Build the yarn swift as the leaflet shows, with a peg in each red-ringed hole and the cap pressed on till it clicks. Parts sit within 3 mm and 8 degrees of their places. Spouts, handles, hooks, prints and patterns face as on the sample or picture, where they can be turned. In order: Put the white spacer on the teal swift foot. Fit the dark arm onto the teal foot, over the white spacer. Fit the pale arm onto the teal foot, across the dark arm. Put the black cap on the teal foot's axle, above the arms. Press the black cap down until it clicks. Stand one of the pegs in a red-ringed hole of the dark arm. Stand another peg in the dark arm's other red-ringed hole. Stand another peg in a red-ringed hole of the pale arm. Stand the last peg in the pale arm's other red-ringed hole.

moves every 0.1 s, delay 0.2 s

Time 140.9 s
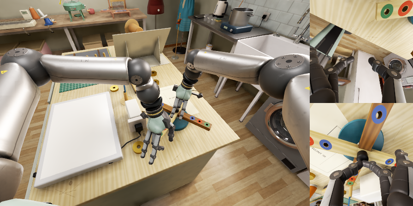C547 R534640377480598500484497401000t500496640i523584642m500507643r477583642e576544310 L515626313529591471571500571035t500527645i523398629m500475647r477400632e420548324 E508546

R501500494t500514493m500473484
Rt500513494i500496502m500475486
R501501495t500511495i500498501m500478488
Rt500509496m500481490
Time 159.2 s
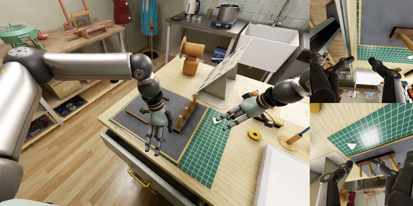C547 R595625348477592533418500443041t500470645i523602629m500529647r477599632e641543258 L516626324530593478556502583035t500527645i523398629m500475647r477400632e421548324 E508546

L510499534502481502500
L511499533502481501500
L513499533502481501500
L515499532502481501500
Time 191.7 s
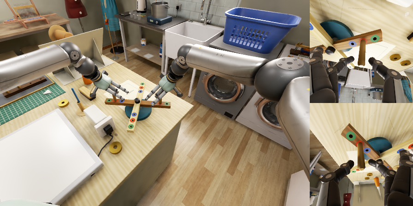C547 R511630390469591526433499426035t500473645i523595635m500525647r477597633e575547309 L440630395520591536411502545035t500527645i523406636m500474647r477403634e388553305 E508546

R510476495500501500500i500502498 L507474495500502501500
R525481490499502499500r500502498 L517472489499504502500r500497497
R539488486498503499500 L529477483498507503500r500497498
R547494484497504498500e530492490 L540487479497509504500
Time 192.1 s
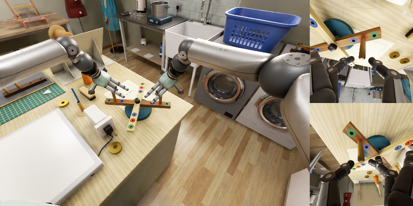C547 R513624390469591526433499426034t500473645i523602630m500525647r477601631e577543309 L441624394520591535411502546034t500527645i523399631m500475647r477400632e388550304 E508546

R551499483497504498500e530493489 L545496476497510504500i500497498r500497497e521492515
R549502483497504498500 L545501475497510504500e522492515
R549503483497504498500 L544505474497509504500i500496496r500499499e524495516
R548503482497504497500 L544507474497509503500i500498498e525492515
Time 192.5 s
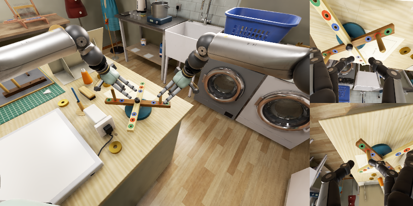C547 R531620384473593525429498430034t500473645i523602629m500525647r477601631e592538304 L456617386520593530418499557034t500527645i523401632m500475647r477398630e393546309 E508546

R549503482497504497500 L544508474497510503500e528490515
R549503482497504497500 L543507475497510503500
R549502483497505497500 L544507475497510502500
R549503483498505498500 L544508475497510502500e535493514
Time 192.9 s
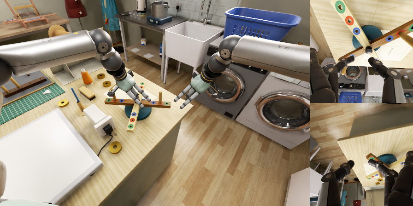C547 R553622377478595522424498435034t500473645i523602629m500525647r477601631e606537297 L476620375518596523427498569034t500527645i523398629m500475647r477397629e403542315 E508546

R549504483498504498500 L541508477497510502500e535490512
R549503483498504497500 L537506479497509502500
R545502484498504497500 L532505481498507501500
R540502485498504497500 L525504485498506501500
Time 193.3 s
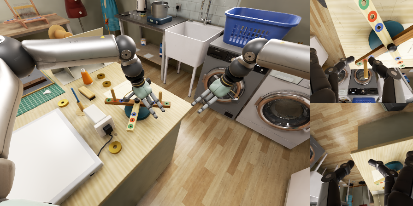C547 R574624370483596520420498440034t500473645i523602629m500525647r477601631e617538289 L494624365518597516438498579034t500527645i523398629m500475647r477397629e416539321 E508546

R534502487498504498500 L516503489
R529501490498503498500e506498493 L506501494500502500500
R519500492499502498500 L500500498
R507499496
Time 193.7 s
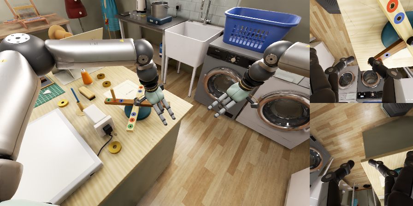C547 R593625364487597519416499445034t500473645i523602629m500525647r477601631e624538281 L506626359517598511446500584034t500527645i523398629m500475647r477397629e425540324 E508546

hold
hold
hold
hold
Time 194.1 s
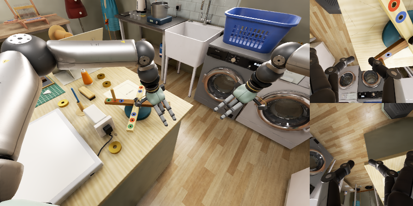C547 R598626362489598518416500446034t500473645i523602629m500525647r477601631e626538279 L507626358517598511446500584034t500527645i523398629m500475647r477397629e426540324 E508546

hold
R497498499 L497499498
hold
hold
hold
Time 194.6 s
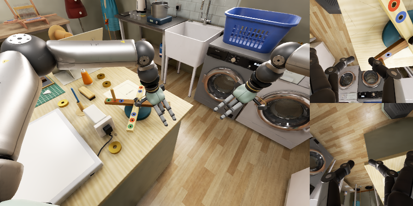C547 R598626362489598518416500446034t500473645i523602629m500525647r477601631e626537280 L506626358517598511446500584034t500527645i523398629m500475647r477397629e425540324 E508546

hold
hold
B498501500
B493504501
B486508502
